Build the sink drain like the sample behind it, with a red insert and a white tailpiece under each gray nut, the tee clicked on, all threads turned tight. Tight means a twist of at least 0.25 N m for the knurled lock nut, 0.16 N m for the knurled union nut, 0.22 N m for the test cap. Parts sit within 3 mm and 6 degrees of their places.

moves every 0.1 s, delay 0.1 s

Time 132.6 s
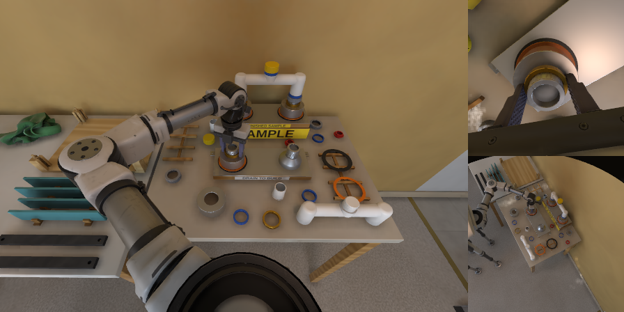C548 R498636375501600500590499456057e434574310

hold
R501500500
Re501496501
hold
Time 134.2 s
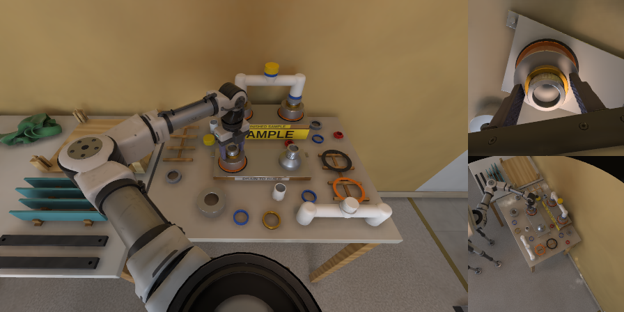C548 R498636375500600500577500564066e434572310

R500499501500439500500e501495501
R500500500500439500500
R500500500500438500500
R500501500500438500500e500498500
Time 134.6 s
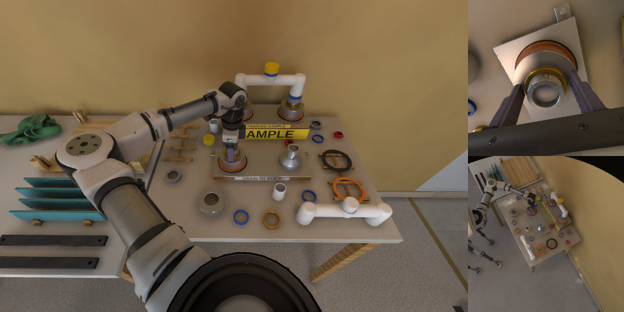C548 R498637375500600500501500600066e434571310

R500500500500439501500
R500499499500439501500e501492500
R500501499500439500500
R500500500500439500500e500494499
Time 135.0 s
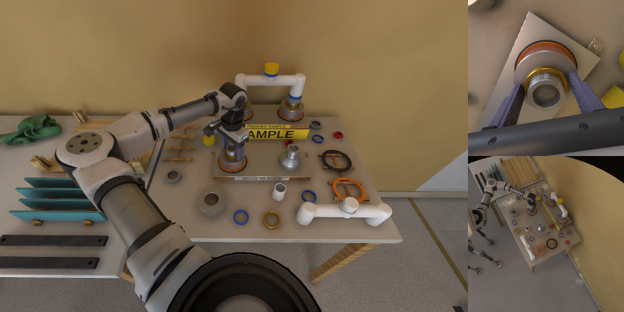C548 R498637375500600500424500566066e435570310

R500500500500439500500
R500500500500439500500e501495501
R500500500501439500500
R500500500501439500500e501493500
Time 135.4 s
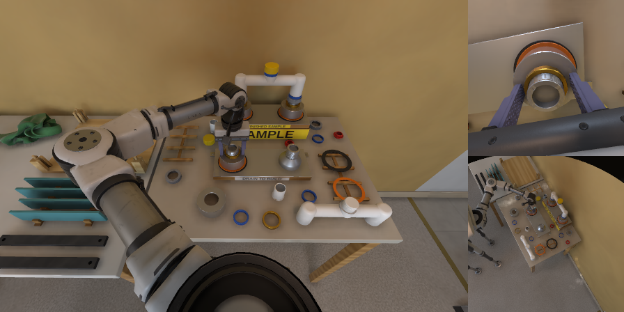C548 R498637375500600500401500485066e435569310

R500501500500439500500
R500499500500441500484e502494501
R500499500500454500500
R500500500500473500500
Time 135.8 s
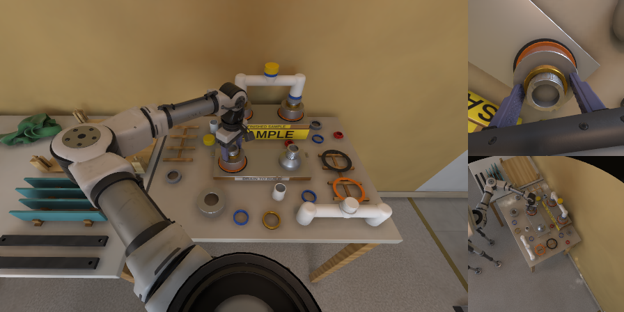C548 R498637375500600500445500417066e435567310

R500501500500509500500e501501501
R500500500500541500500
R500500500499559500500e499505500
R500500500499563500493
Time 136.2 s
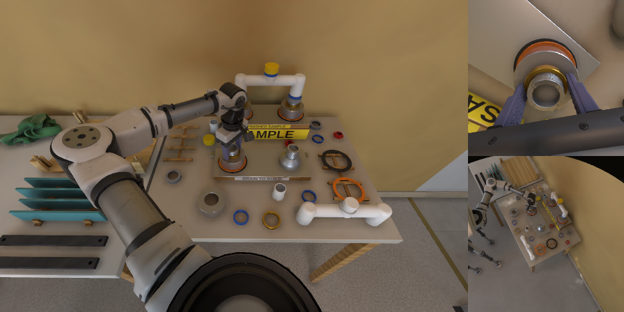C548 R498637375500600500427500432057e435567310

R500500500500563500504e500502500
R500500500500562500500
R500500500500562500500e499502499
R499500500500562500500
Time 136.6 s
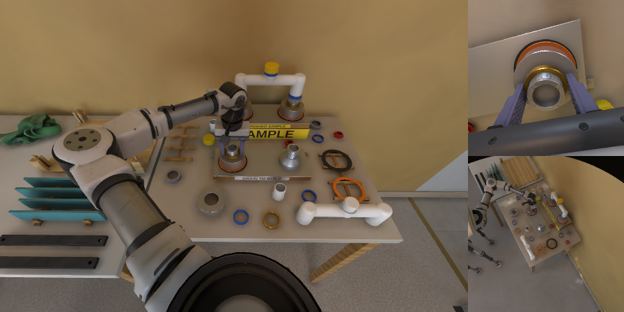C548 R498637375500600500401500513057e435568310

R499500500500563500500
R499500500499563500500e499505500
R500500500499562500500
R500500500499562500500e500501500
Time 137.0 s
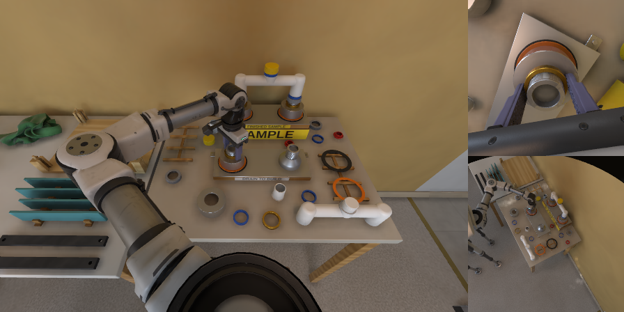C548 R498638375500600500447500585057e434572310

R499500500499562500500
R499500500499563500500e500502500
R499500500499562500500
R499500500499562500500e500501500
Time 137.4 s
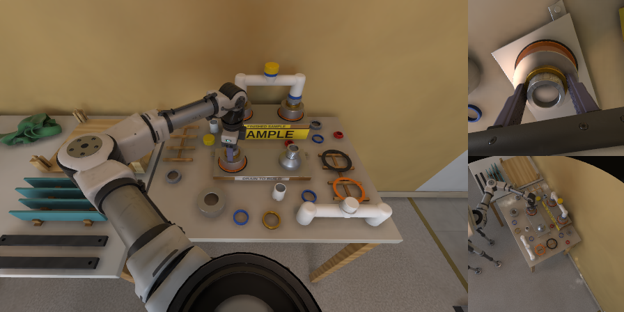C548 R498637375500600500532500595057e434573310

R499500500499562500500
R499500500500561500500e500500500
R499500500500554501500
R499500500500545501500
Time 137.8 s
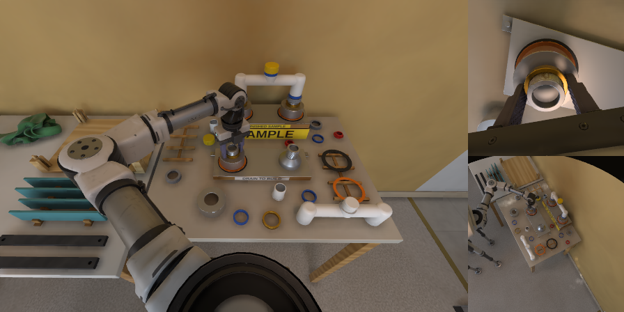C548 R498637375501600500593499538057e434574310

R499500500500535500500
R499500500500526500500
R499500500500517501500
hold
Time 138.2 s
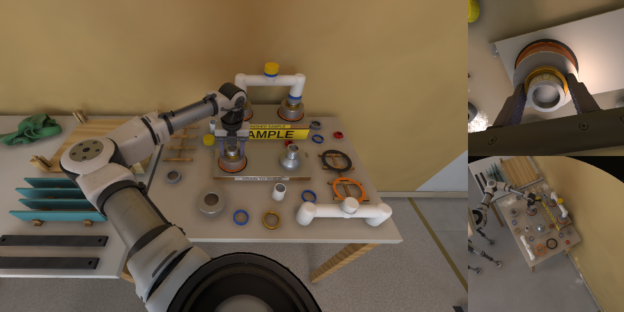C548 R498637375501600500600499495058e434575310

hold
R499500499499501500510
R499500499499501500509
hold
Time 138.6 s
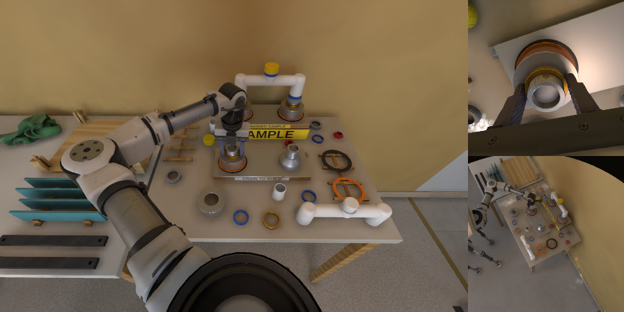C548 R498637375500600500600500491057e434575310

hold
hold
hold
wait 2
R500488500e500489499
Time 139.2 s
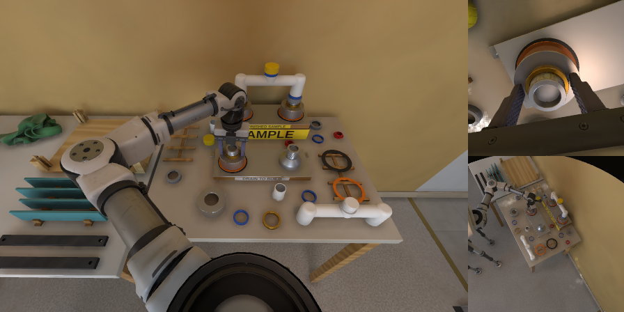C548 R498637375500600500600500491066e434575310

R502476500500500500462
R508470500
R518474501
R533482502
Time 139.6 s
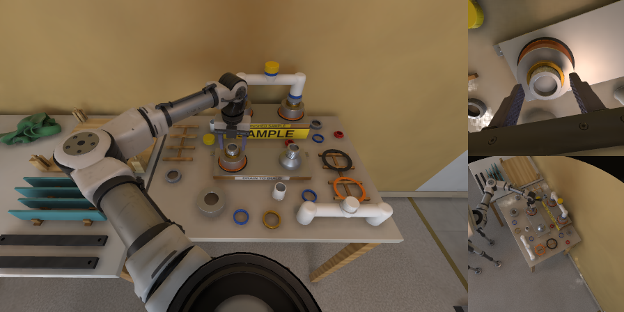C548 R499629375500600500600500491066e435569310

R547490503e527491524
R555497502
R556500502
R556503502e537502526
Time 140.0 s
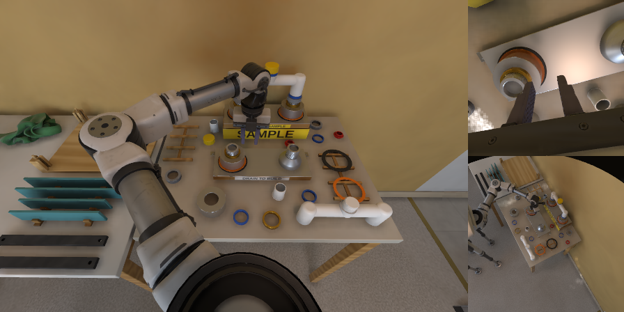C548 R516624376500600499600500491028e445567319

R556503503501500500500e539499524
R556503503e542501523
R556502502e544502521
R555503502e546502519
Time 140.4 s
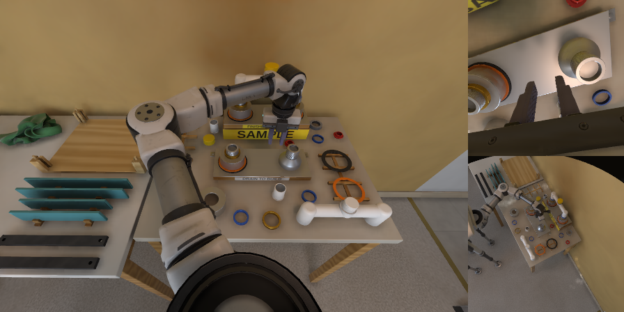C548 R539625377500600500600500491028e461568330

R555503502e547500516
R556504503
R555505503
R554511502500500500500e550506508
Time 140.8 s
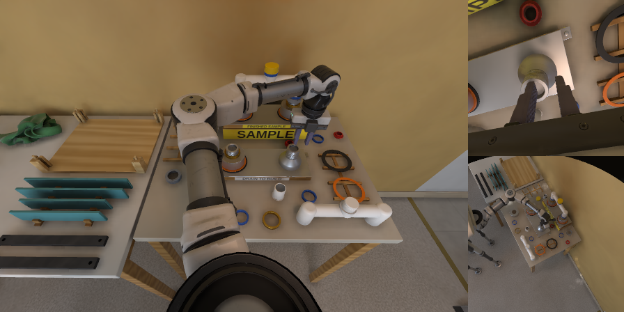C548 R562626377500600500600500491028e481568336

R551517502
R544528501
R533537501
R519537501
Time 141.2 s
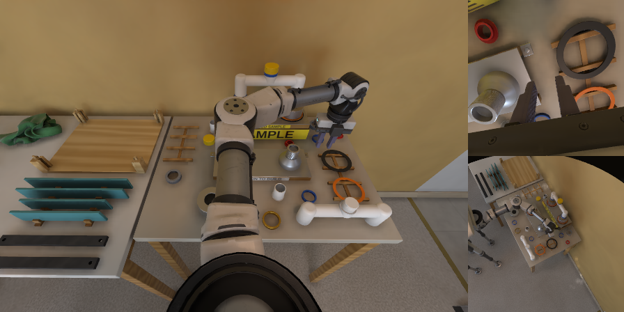C548 R583633378500600500600500491028e501573339

R508528501e509512500
R501516500
hold
hold
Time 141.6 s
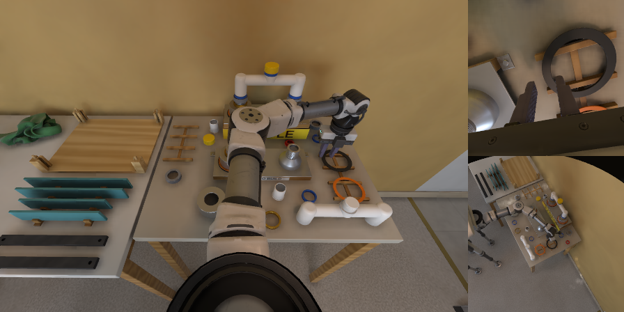C548 R588645378500600500600500491028e507578339

hold
R502507502
R503514504
R503517503
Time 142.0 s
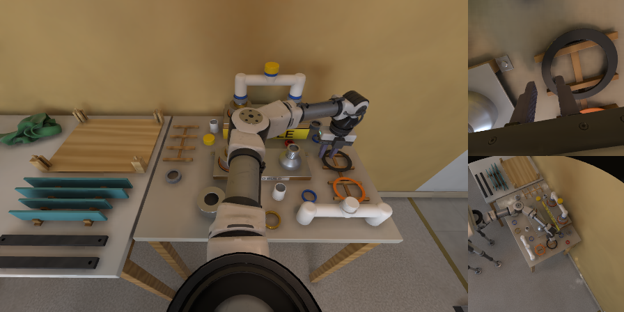C548 R588647379500600500600500491028e507579339

R501514501
R500509500
R500505500
hold
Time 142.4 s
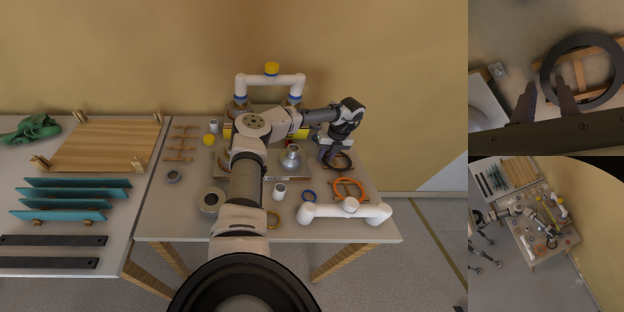C548 R589652379500600500600500491028e508582338

hold
R500500500500500500482
hold
hold
hold
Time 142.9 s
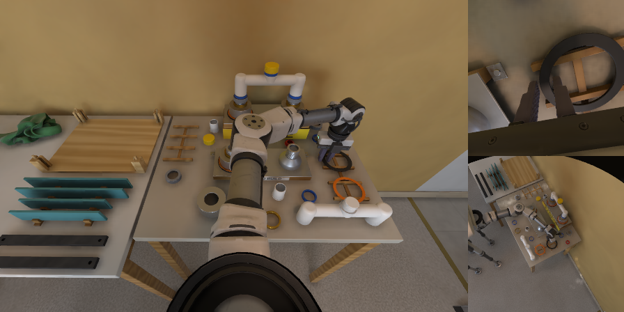C548 R589652379500600500600500491015e508583338

hold
hold
R500499500500500500496
R500499500500500500505
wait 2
R499488500
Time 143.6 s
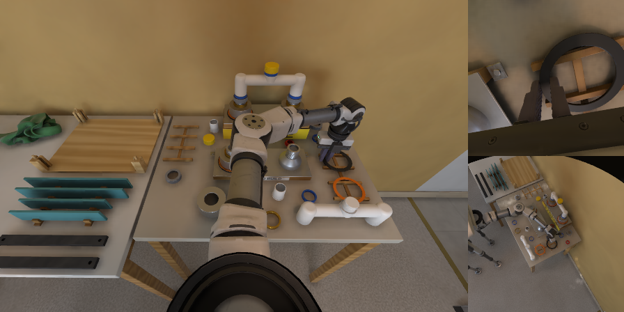C548 R589652379500600500600500491014e508582338

R497474500
R487461499e484478502
R476457498e474475501
R464459498e462474499
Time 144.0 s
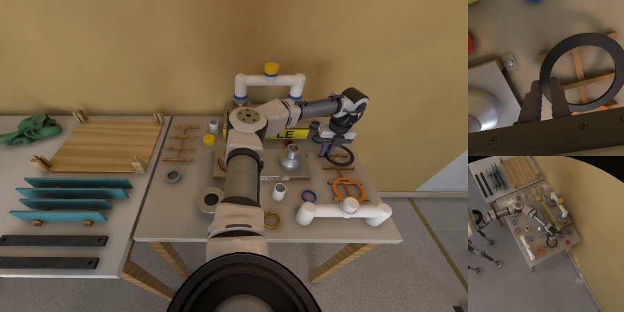C548 R585641379500600500600500491014e505579339

R457466497
R452471496
R450476495
R448480495e452489489
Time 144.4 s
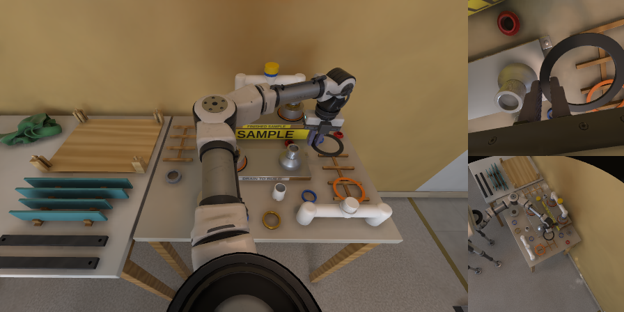C548 R568627377500600500600500491014e488570338

R448483496e453488486
R450489496e457491485
R455497496e462497485
R470508497
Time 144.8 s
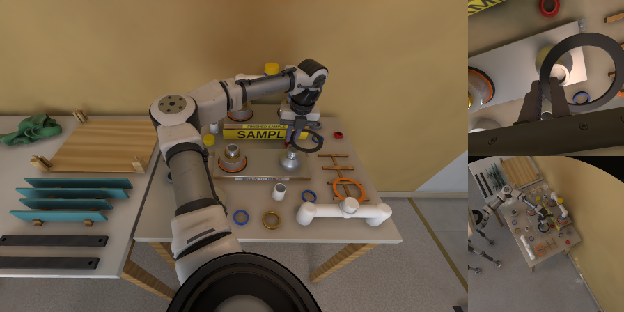C548 R547622376500600500600500491014e469566333

R485515499500500500500
R496513500
R499505500
hold
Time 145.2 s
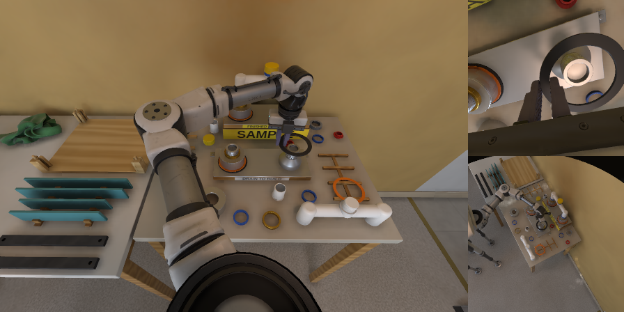C548 R541626375500600500600500491014e462568330

hold
R499510500
R497521499
R497528499
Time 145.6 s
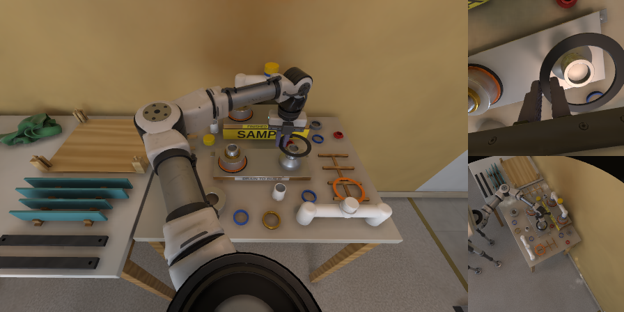C548 R540628375500600500600500491014e462568330

R499529499e500512501
R501527500e501509501
R501523500
R500516500
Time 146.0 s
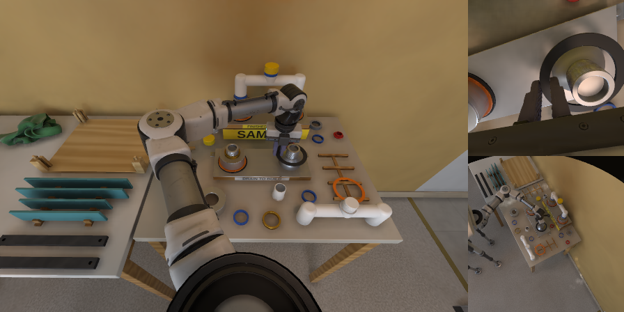C548 R540639375500600500600500491014e461573330

R500508500
R500503500
hold
hold
R500501500500500500510
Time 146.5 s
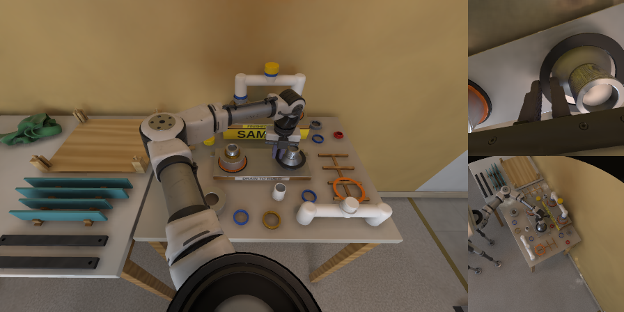C548 R540642375500600500600500491014e461576330

R500501500500500500503
hold
hold
hold
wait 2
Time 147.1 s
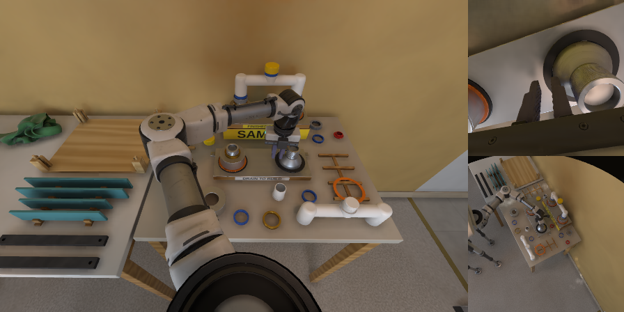C548 R540642375500600500600500491016e461576330

hold
hold
R501487500
R502473500500500500540
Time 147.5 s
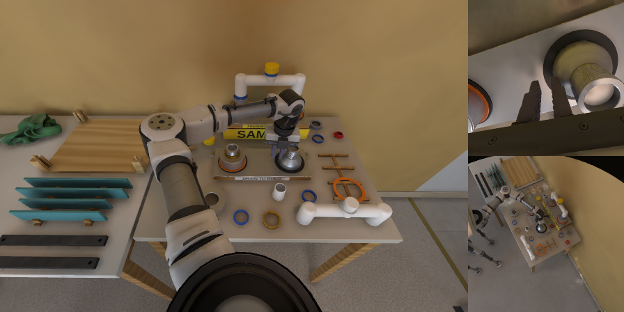C548 R540642375500600500600500491016e461576330

R502462499500500500540
R505462497500500500540e503480500
R519472490500500500540e512482504
R535484483500500500540e521488508
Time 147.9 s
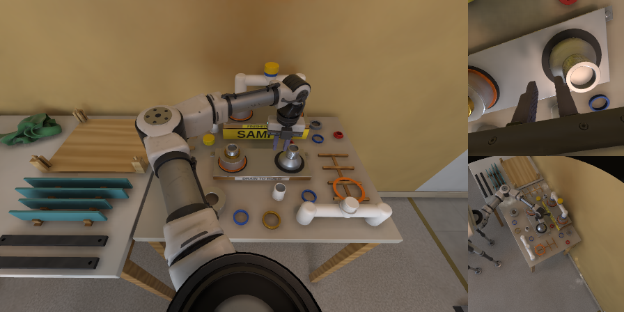C548 R541630374500600500600500491032e462570330

R546495477500500500540e531495512
R550500475500500500540e533500512
R552504474500500500535e537502512
R552507474e540503511
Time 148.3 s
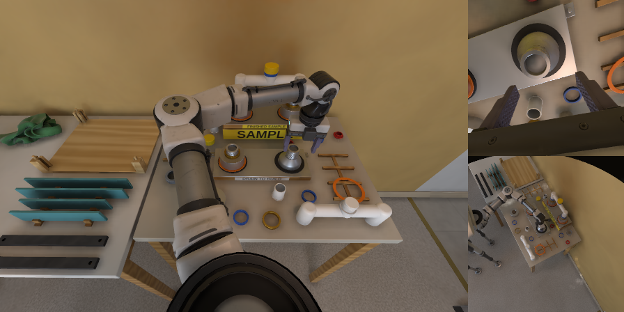C548 R557626366500600500600500491090e472567334

R552508474e541502509
R552508474e542503507
R551510474e546506506
R550515475e546510504
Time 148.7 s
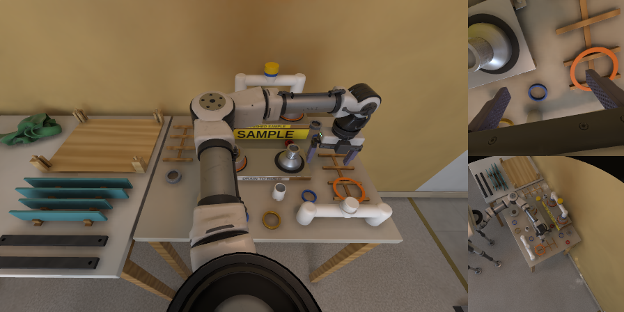C548 R579628355500600500600500491110e490568338

R545524477e541512501
R538532480e536516500
R523533488e523517499
R511527495
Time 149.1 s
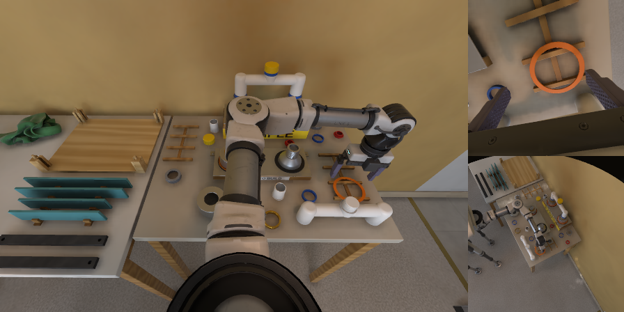C548 R597638345500600500600500491110e507573339

R502519499
hold
hold
hold
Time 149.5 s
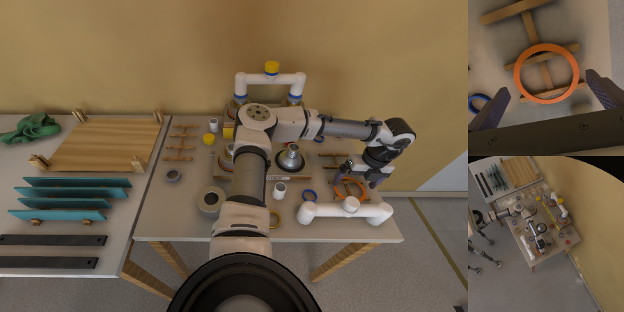C548 R600644344500600500600500491110e510576338

R500507500
R500514500
R500517500
R500514500
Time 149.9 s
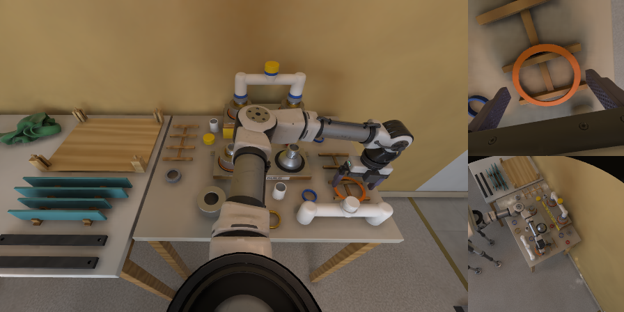C548 R600648344500600500600500491110e510578338

R500509500
R500505500
hold
hold
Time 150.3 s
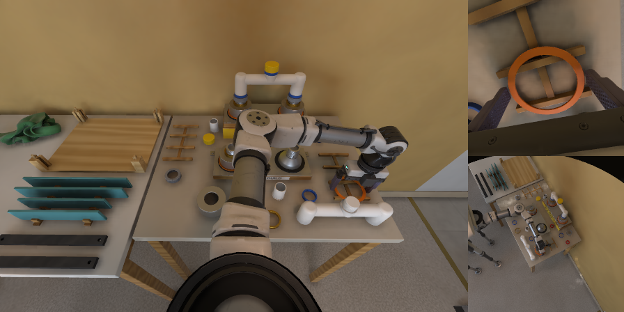C548 R600651344500600500600500491110e510580338

R500499500500500500491
hold
hold
hold
hold
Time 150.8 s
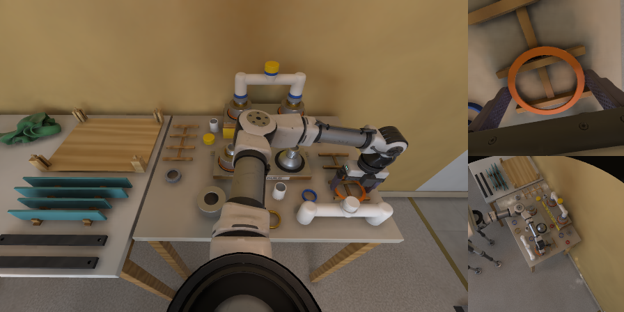C548 R600651344500600500600500491105e510580338

hold
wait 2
R499488500
R496475502
R487464508e487478501
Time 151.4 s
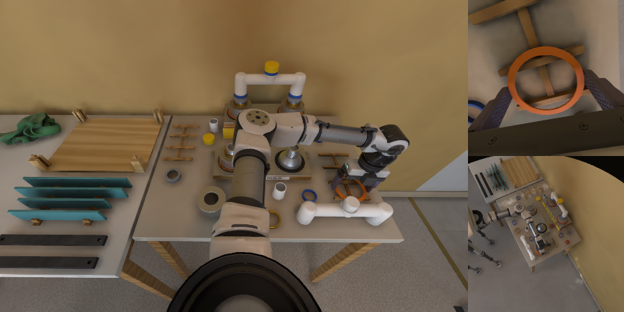C548 R600648344500600500600500491105e510579338

R476461515e477477501
R466465522e467480500
R461472525e465486499
R457478527e461489497
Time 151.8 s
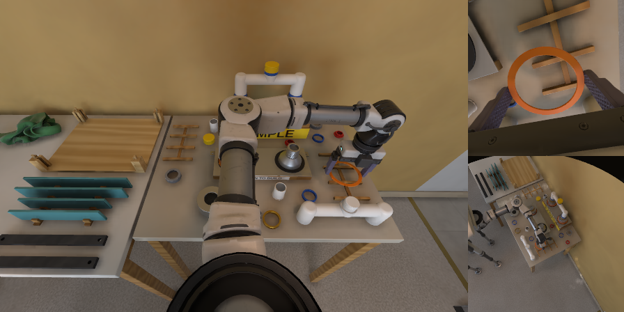C548 R589634351500600500600500491105e501571339

R456480527e463491496
R455483528e463491494
R456485528e466492493
R455488528e467495492
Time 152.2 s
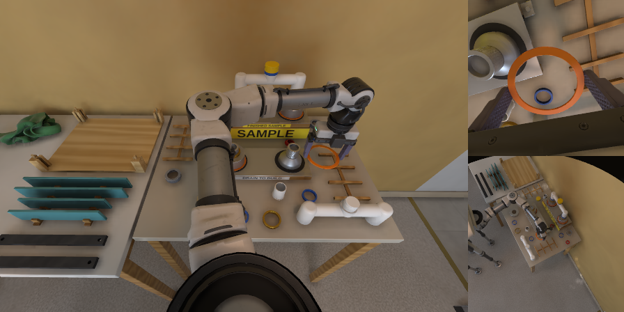C548 R571626362500600500600500491105e486567337

R456493528e470498492
R463503523e477503494
R474515517e484507496
R487530508
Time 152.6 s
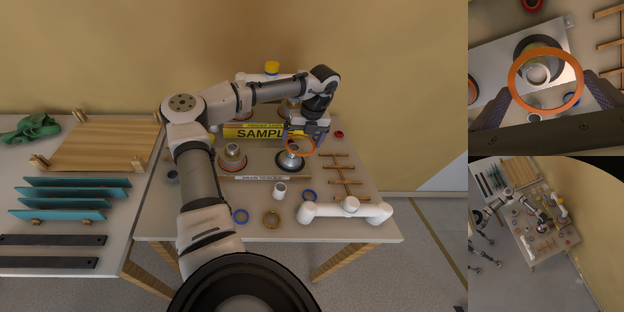C548 R555624373500600500600500491105e474566334

R495541503
R500539500500500500500
R501530500e501514501
R501517499e502506501
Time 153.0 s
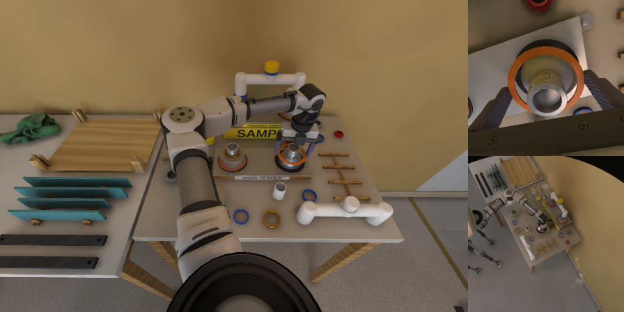C548 R553639374500600500600500491105e471574334

R500508499
R500502500
hold
hold
R500500500
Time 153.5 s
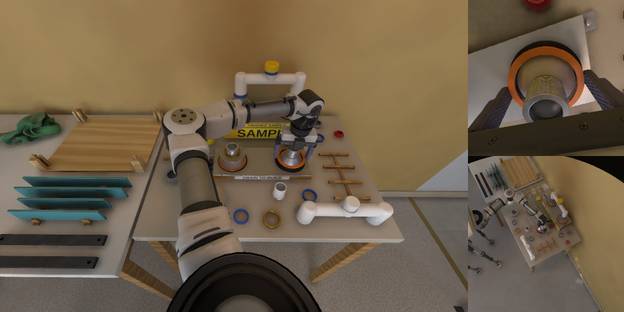C548 R553642374500600500600500491105e472575334

hold
R500502500
R500504500
R500505500
R500506500
R500507499
